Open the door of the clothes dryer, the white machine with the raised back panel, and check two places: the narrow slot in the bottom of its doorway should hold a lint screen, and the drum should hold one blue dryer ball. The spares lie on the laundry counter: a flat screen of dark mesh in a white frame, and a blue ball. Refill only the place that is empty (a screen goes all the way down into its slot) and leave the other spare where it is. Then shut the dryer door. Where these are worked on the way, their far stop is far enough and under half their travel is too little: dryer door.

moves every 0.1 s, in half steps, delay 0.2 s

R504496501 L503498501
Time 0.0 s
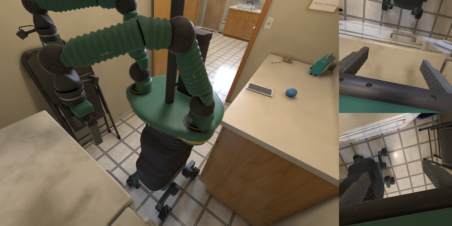C542 R385593409500600500423500564110e460520432 L438608333500600500577500436110e511528358

hold
Le503502489
Le506502479
L504496499
L504496499
Le501500491
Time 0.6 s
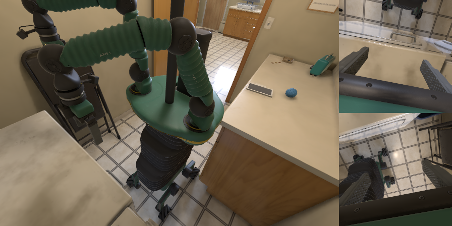C542 R385593409500600500423500564110e460520432 L438608333500600500577500436110e512528356

R503498501
hold
hold
hold
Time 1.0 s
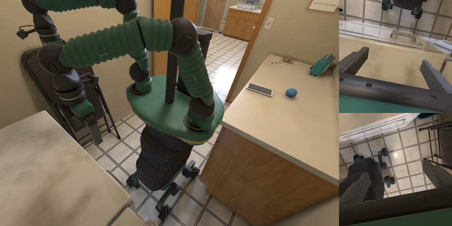C542 R385593409500600500423500564110e460520432 L438608333500600500577500436110e513528355

B497499501
B490498504
B480496507
R506494506 B470495510
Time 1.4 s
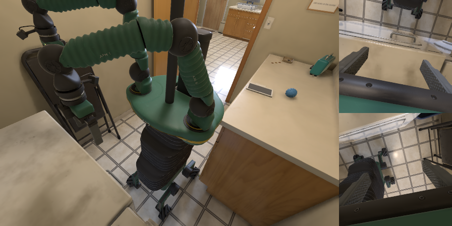C542 R386593409500600500423500563110e461520433 L440608334500600500577500437110e514528357

B462493513
B455491516
B448490518
B442489520
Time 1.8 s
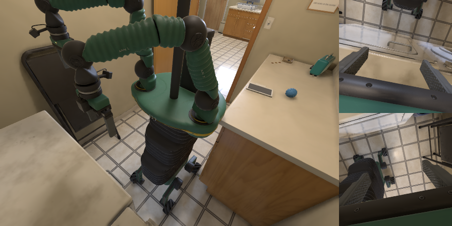C542 R394593419500600500420500561110e468520445 L451608346500600500580500439110e524528371

B438488521
B435487522
B434486523
B434486523
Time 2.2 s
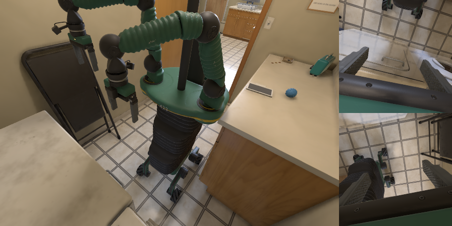C542 R407593435500600500417500555110e479520466 L468608366500600500583500445110e540528396

B435487522
B438488521
B443489520
B448490518
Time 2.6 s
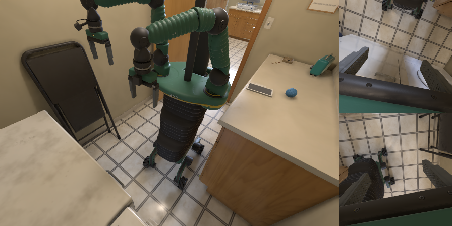C542 R419593454500600500413500550110e489520489 L485608389500600500587500450110e554528423

B454491516
B462493513
B471494510
B480496507
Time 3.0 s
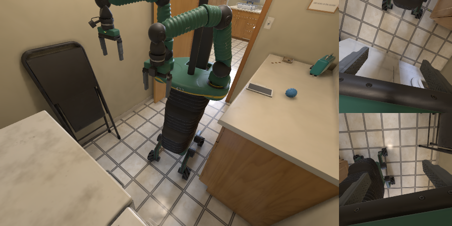C542 R427593468500600500411500545110e495520506 L496608406500600500589500455110e563528443

B489498504
hold
hold
hold
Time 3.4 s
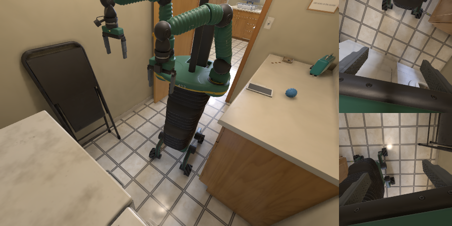C542 R429593471500600500410500544110e497520511 L499608411500600500590500456110e566528449

hold
hold
R506504492497504499495 L515496501500498500500
R510514474493510498489 L530498495498496501500
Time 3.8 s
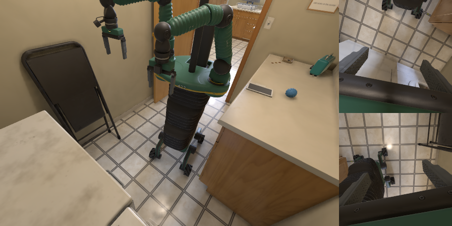C542 R429593471500600500410500544110e497520511 L499608410500600500590500456110e566528449

R516528453489516497500 L551498488498494501500
R523540434484524497495 L569496486498492501500
R527552415480530496500 L587494484496490501500
R528558405478534497494 L599494481496488501500
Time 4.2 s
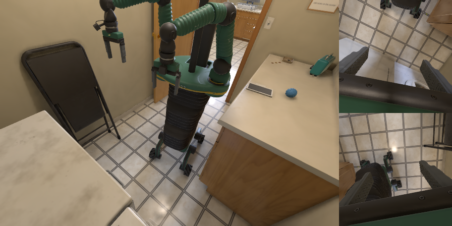C542 R432599461502600493416506554094e495520509 L508608408500600499592500460110e572525452

R529560400475536495500 L605496481496486501500
R530560398473536496495 L605496481498488501500
R527562397473536496500 L605496479497488499500
R526562399473536496495 L605496479496486499500
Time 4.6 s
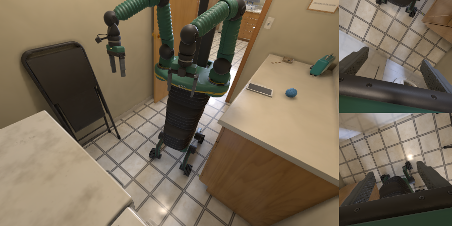C542 R438614437501597474435521573083e492521505 L532607403498600496595500469110e583521461

R528560398473536496500 L605496479496486499500
R526560399473538496494 L605496481497488499500
R526560399473538496500 L605496481497486499500
R526560399473536496495 L605496481497484499500
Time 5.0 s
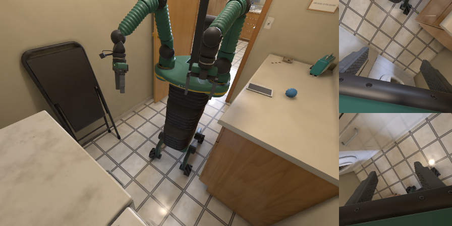C542 R443629415495591458458537583072e488523496 L554607398498600493598500479110e591519469

R526558399473536496500 L604496483496482499500
R524560400473538496494 L604496485496480499500
R525560402473538496500 L606496489495476497500
R523558402473536496495 L606498491497472497500
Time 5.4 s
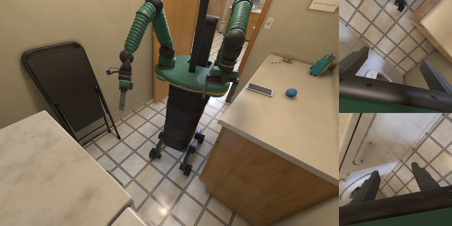C542 R447641396487583446479551584061e482530484 L573607395498599490600501490110e595519474

R522556400473536496500 L606496491497472497500
R520556399473536494494 L606496491497472497500
R522558400473538494500 L606498491495472497500
R523558402473538496495 L606498491495472497500
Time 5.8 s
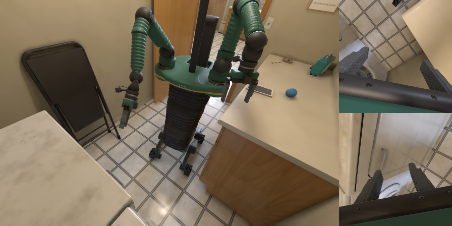C542 R452656373473573437506566574050e470545469 L598607392502599487599500513110e596519476

R524558404473536496500 L606496491495472497500
R522558405473536496500 L604496491495472497500
R520552414476532497500 L592498493497474499500
R517544429480528498500 L578498494497478499500
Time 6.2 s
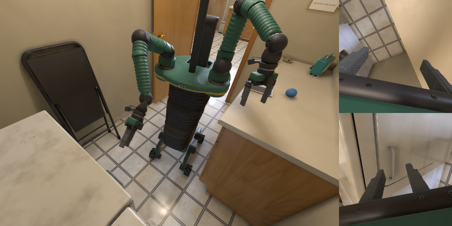C542 R456668354459564435525576560045e471567452 L618607390505599485595500531110e597519474

R514530451484520497500 L558496496497484497500
R507518470489512499500 L538496500497490497500
R502504487492506501500 L516496503499496498500
L503494503
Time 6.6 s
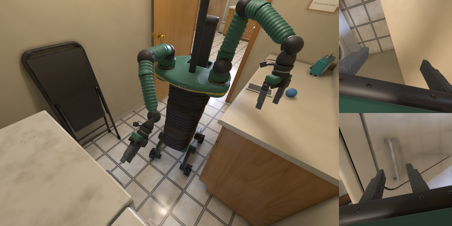C542 R459676343450559436535581547045e478583444 L631607388507599484591500542110e597519469

R498496501
hold
hold
hold
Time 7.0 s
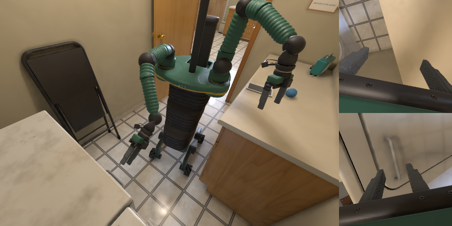C542 R459676342450557435535582545045e478585443 L632607388507599485590500543110e597519469

L499496504
R499494504 L498494507
hold
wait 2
R495502497500500500492
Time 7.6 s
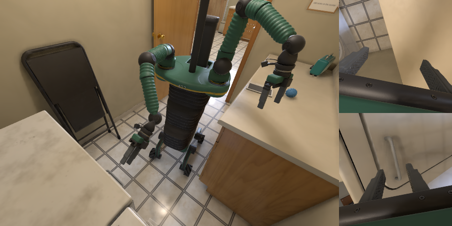C542 R459675342450557435535582545045e478584443 L632606389507598484590500543110e597519470

R491508490500500500485
R481518481
R474526473500498500500
R472532465
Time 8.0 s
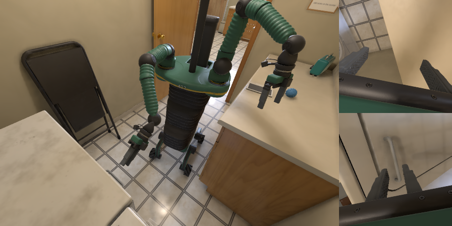C542 R457678340449557435535582545030e479588443 L632607389507599484590500543110e597519469

R471534463
R472530467
R476524472
R482518478
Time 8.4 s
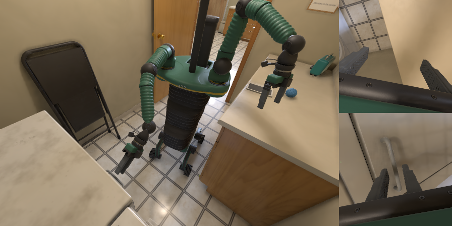C542 R450685332450558435535582546030e481602441 L632607389507599484590500543110e597519470

R486512483
R491506490500500500500
R494502496
hold
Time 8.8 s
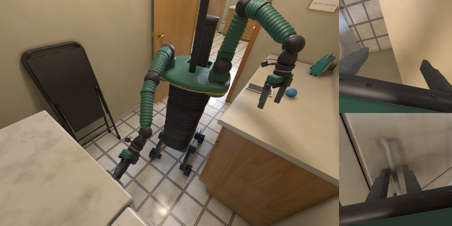C542 R447689328450558436535582546030e486614442 L632607389507599484590500543110e597519470

hold
R499498503
R499498503500500500470
hold
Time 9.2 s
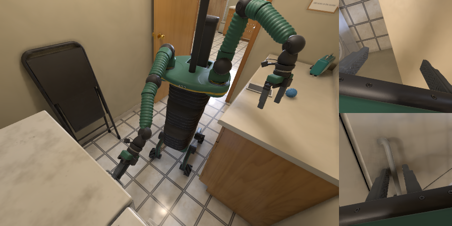C542 R447689327450558436535582546030e487616442 L632607389507599484590500543110e597519470

R499494504
hold
hold
hold
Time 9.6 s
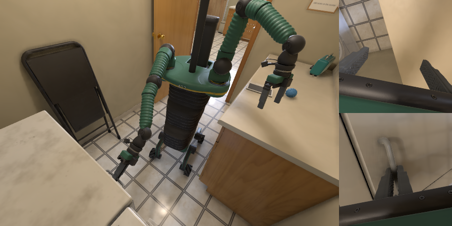C542 R447689327450558436535582546011e487617442 L632607389507599485590500543110e597519469

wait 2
R505498509500498500500
R509498516500496500500
R518498530500492500500
R529498550502488499500
R539500574502482499500
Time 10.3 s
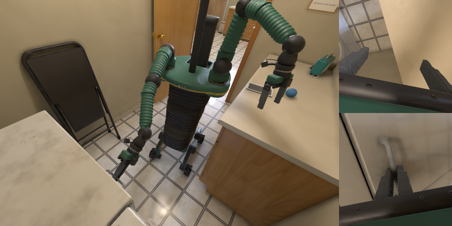C542 R447689328450557435534582546011e484610441 L631607388508599485590500543110e597519470

R543500587504478499500
R542500596504478499500
R537500602504476499500
R535500607504476499500
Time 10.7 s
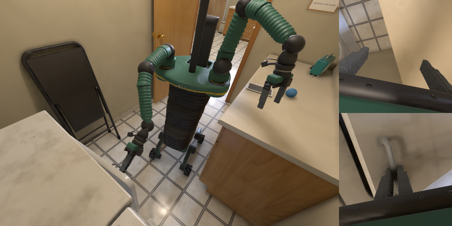C542 R456689343461556427527583549011e472591445 L632607389507599485590500543110e597519469

R529500610504476501500
R523500610504476501500
R519500611503476501500
R513500611503476501500
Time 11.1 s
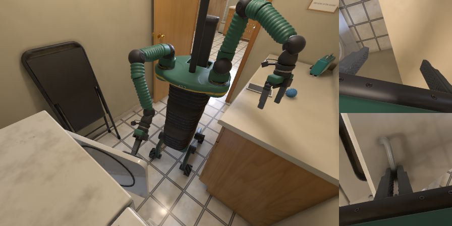C542 R465689365476557421517582554011e459582454 L632607389507599485590500543110e597519469

R507500613503476501500
R501500613503476501500
R497500614503476501500
R491500614501476502500 L499496503
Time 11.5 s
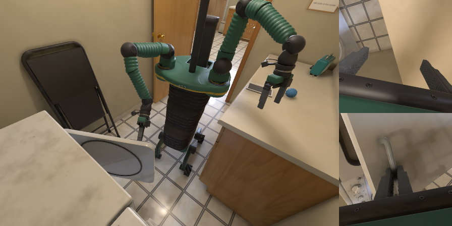C542 R470689389493557418505582557011e447579466 L632607389507599485590500543110e597519469

R484500614501476502500
R478502614501478502500
R473502612501478502500
R467502612501478502500
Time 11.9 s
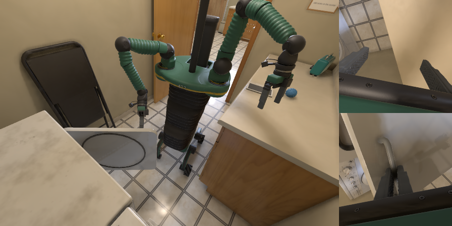C542 R469689413510557418494582557011e436577484 L632607389507599485590500543110e597519469

R462502609501478504500
R455502607501478504500e491482556
R452502604501478504500e496484539
R445502602501478504500
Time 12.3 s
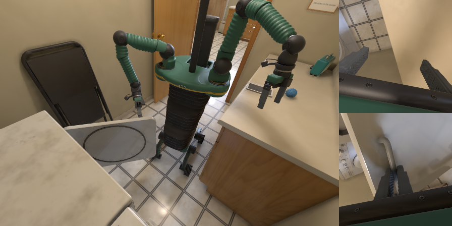C542 R463689437526556422483583554011e432574499 L632606389507599485590500543110e597519469

R442504599501478504500
R435504597501478504500
R432504594499478504500
R426504589499478504500
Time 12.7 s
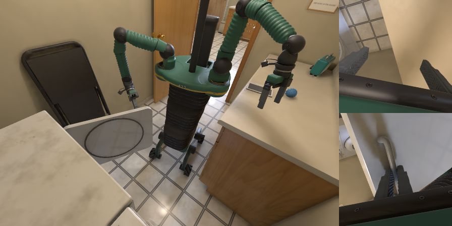C542 R453689459542556429473583549011e431573504 L632606389507599484590500543110e597519469

R423504586501478504500
R418504583502478506500e487538525
R414504578501478504500e486548530
R410506573499478504500e487560532
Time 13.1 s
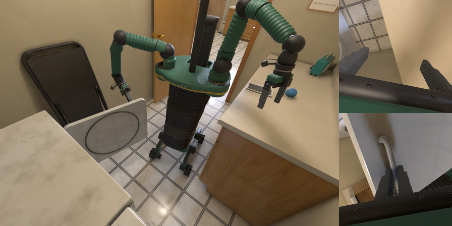C542 R439689479555556438463583543011e429580508 L632606389507599484590500543110e597519469

R410506567499478504500
R415506557500480506500
R429506546499484504500
R449506531499490504500
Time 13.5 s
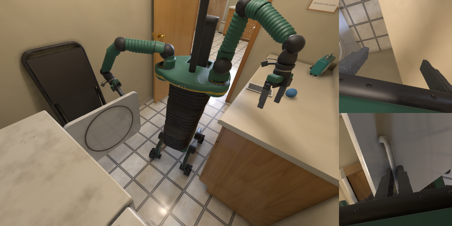C542 R419689497567556451455583533011e426596514 L631606389507599484590500543110e597519469

R466506519501494504521
R482506510
hold
hold
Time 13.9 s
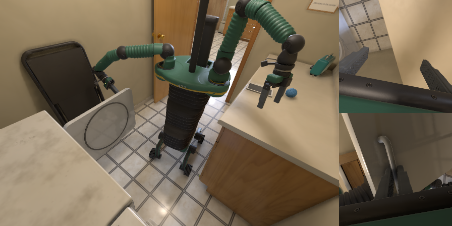C542 R411690502570557456452582530022e427608518 L631606389508598484590500543110e597519469

R501494502
R496490506
R489482510
R482468514
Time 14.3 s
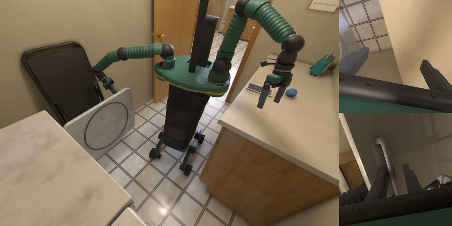C542 R410690502569557456452582531032e427608519 L631606389508598484590500543110e597519469

R478450516
R480428515
R483410512498500501497
R491398505499500503500
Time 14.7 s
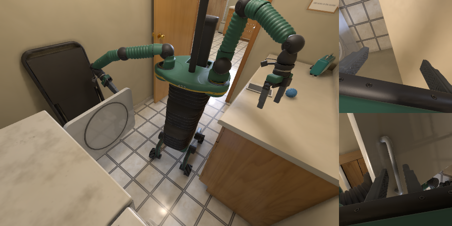C542 R406682505569558456452582531032e427606521 L631606389508598484590500543110e597519469

R501392496500498506495e502386487
R510390484500498513500e515364474
R519392475497498518496e529360465
R525396467497498522500e546360462
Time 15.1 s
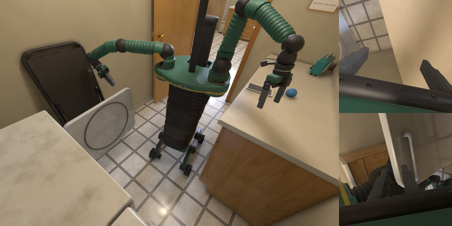C542 R403661505566560456448580531026e428582518 L631606389508598484590500543110e597519469

R528398462498496526497e560366466
R529398461499496528500
R529398461499498528497
R529398459498498526500
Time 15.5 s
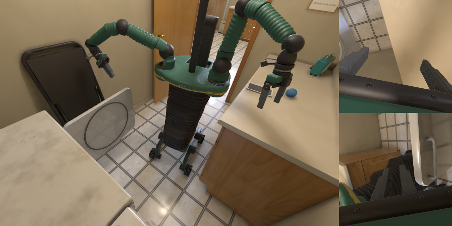C542 R408640498555570455434570529019e440553510 L631606389508598484590500543110e597519469

R529398459498498526497
R527398460498498526500
R527398460498496526497
R527396460499496528500
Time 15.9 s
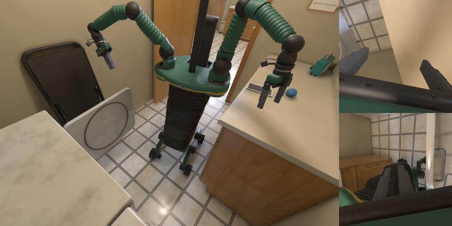C542 R414619489540580455421555528013e461533507 L631606389508598484590500543110e597519469

R527396460499498528500
R527398460498498526500
R527398460498498526497
R525398460498498526500
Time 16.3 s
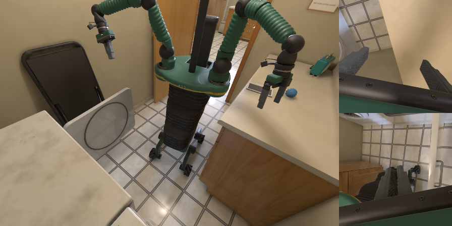C542 R419597480523586455411538526010e482523510 L631606389508598484590500543110e597519469

R527396460496498527495
R527396460496498527500
R526398462498498526500
R522408465497498524500
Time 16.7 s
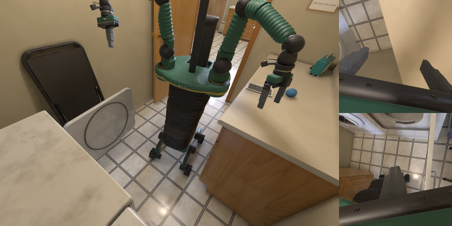C542 R425573470504589454405517525000e499519516 L631606389508598484590500543110e597519469

R517422469498498520500
R512444479498498513500
R508464487499498509500
R503482495
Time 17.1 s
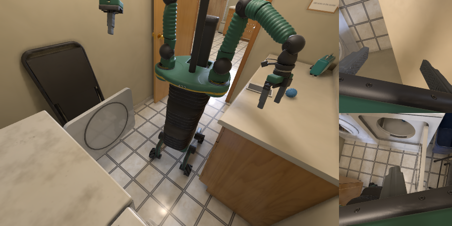C542 R429558463492588453403503523000e505519519 L632606389508598484590500543110e597519469

R500492500499500503500
hold
hold
hold
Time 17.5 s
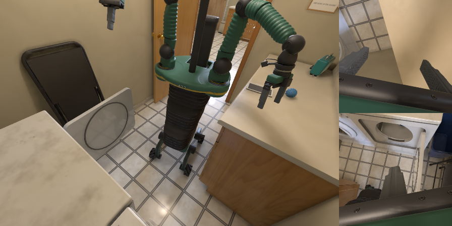C542 R429555462489587453403500523000e506519520 L631606389508598484590500543110e597519469

R501498502
hold
R501500502
hold
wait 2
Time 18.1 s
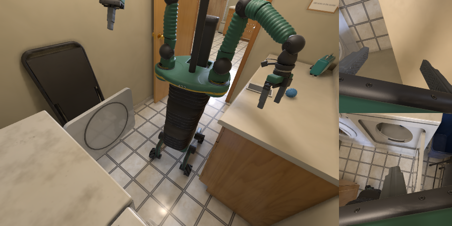C542 R429555462489587453403500523000e507519520 L631606389508598484590500543110e597519469

hold
L499500498500506500500
L495504491502518499500
L490508482503530497500
L487516473505542496500
